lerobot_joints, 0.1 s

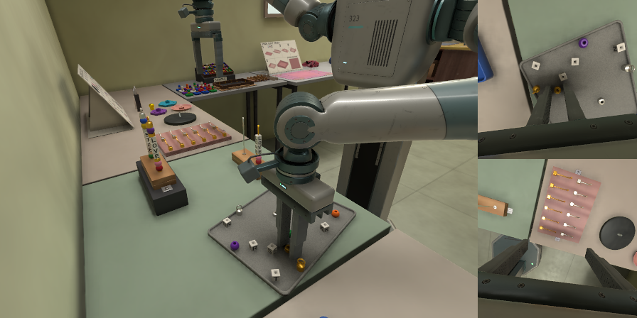R joints -19 125 14 121 116 -67 36, 459 -422 254, 0 0 -100, 0 -100 0, 128. L joints 77 30 -87 80 -101 84 -139, 691 193 18, 0 0 -100, -14 -99 0, 26. Torso joints 689. Base. Camera 970 408 400, -53 -70 -47, -78 62 -4
{"right_j1.pos": -19.0, "right_j2.pos": 125.4, "right_j3.pos": 14.1, "right_j4.pos": 121.3, "right_j5.pos": 115.8, "right_j6.pos": -66.6, "right_j7.pos": 36.4, "right_grip.pos": 100, "left_j1.pos": 76.8, "left_j2.pos": 30.3, "left_j3.pos": -87.0, "left_j4.pos": 79.7, "left_j5.pos": -100.6, "left_j6.pos": 84.2, "left_j7.pos": -138.5, "left_grip.pos": 20, "t1.pos": 689.3, "forward.pos": 0.0, "left.pos": 0.0, "turn_left.pos": 0.0}

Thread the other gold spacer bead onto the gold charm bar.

{"right_j1.pos": -19.0, "right_j2.pos": 125.4, "right_j3.pos": 14.1, "right_j4.pos": 121.3, "right_j5.pos": 115.8, "right_j6.pos": -66.6, "right_j7.pos": 36.4, "right_grip.pos": 100, "left_j1.pos": 76.8, "left_j2.pos": 30.3, "left_j3.pos": -87.0, "left_j4.pos": 79.5, "left_j5.pos": -100.5, "left_j6.pos": 84.3, "left_j7.pos": -138.6, "left_grip.pos": 9, "t1.pos": 689.3, "forward.pos": 0.0, "left.pos": -0.1, "turn_left.pos": 0.0}
